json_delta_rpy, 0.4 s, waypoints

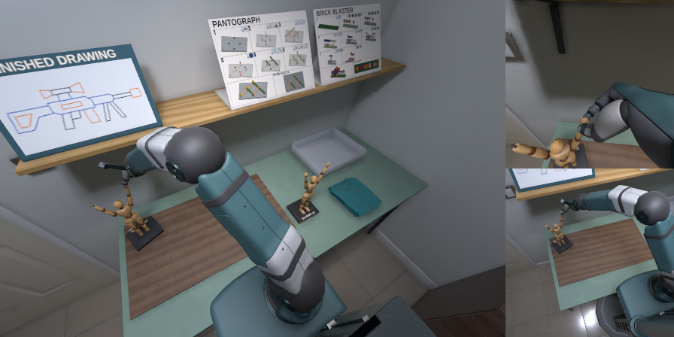R 661 361 368, 5 60 -80, 96 -25 -13, 2, tips 15 33 124, 16 56 125, 7 45 62. Base. Head -28 47. Camera 11 136 947, 61 -32 -73, -46 -89 0

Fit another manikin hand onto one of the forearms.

{"arm": {"position": {"x": -0.1, "y": 0.9, "z": -4.8}, "rotation": {"roll": 0.1, "pitch": 0.0, "yaw": 0.0}, "grip": 0.00, "thumb": {"thumb_x": 0.3, "thumb_y": 10.4, "thumb_z": -2.8}, "index": {"index_x": 1.1, "index_y": -9.7, "index_z": -3.0}, "middle": {"middle_x": 0.0, "middle_y": 0.0, "middle_z": -0.2}}}
